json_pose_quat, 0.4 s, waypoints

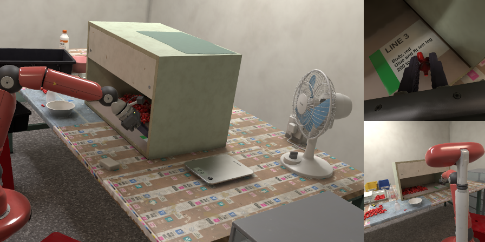R 615 -243 63, 67 -36 -65, -47 -88 0, 18. Camera -223 -1542 734, 56 74 -36, 82 -56 12
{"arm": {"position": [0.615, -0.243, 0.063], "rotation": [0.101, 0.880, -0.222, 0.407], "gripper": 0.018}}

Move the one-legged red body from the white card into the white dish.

{"arm": {"position": [0.580, -0.159, 0.070], "rotation": [0.100, 0.888, -0.244, 0.376], "gripper": 0.014}}
